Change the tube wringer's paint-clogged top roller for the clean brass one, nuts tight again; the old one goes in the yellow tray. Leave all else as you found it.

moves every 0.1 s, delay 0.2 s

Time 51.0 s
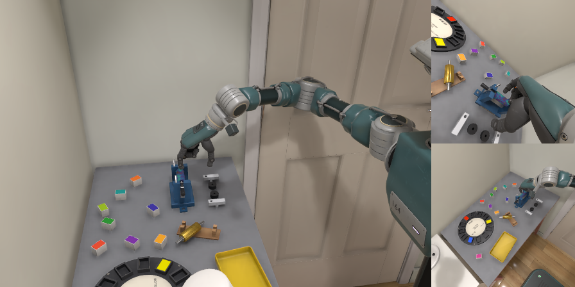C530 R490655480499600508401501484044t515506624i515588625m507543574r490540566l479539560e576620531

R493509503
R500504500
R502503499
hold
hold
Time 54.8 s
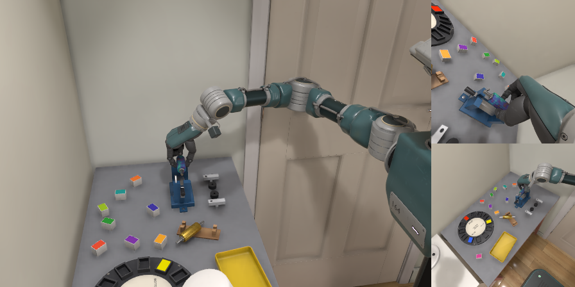C530 R478656485498599512401500484009t516529624i515562625m506543566r490540559l479540553e572619529

R521489463500498500500
R525494455500498500500e493494494
R527498452500498500500m500501499r499501499l500501499e490493493
R528502450500498500500
R528506450500497500500
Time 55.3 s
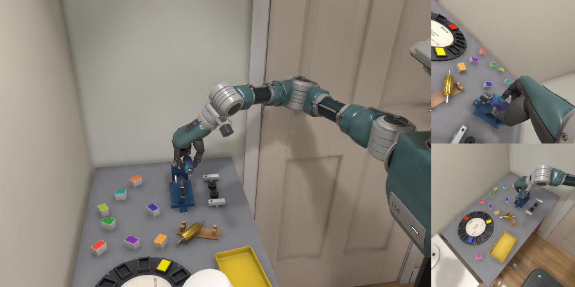C530 R486649470497599512402499481009t516529624i515562625m506544563r490541557l478541552e569617527

R528508450
R528510451500498499500
R528512451500497499500
R527514451e475503477
R527515452500498500500e474502473
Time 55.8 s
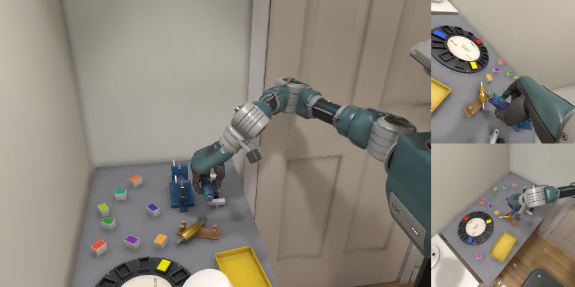C530 R500653444497599512403500477010t516529624i515562625m506545562r490542556l478542551e560617520

R527515452500497500500e473503469
R527515452500497500500e473505465
R527515452500498500500
R525516456500498500500
R522516463500498500500
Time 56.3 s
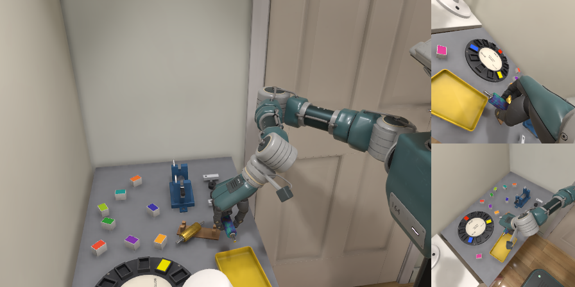C530 R513661420496599512404500472010t516529624i515562625m506545562r490542556l478542551e545619504

R515515475
R509512486
R504507495
R502502498
hold
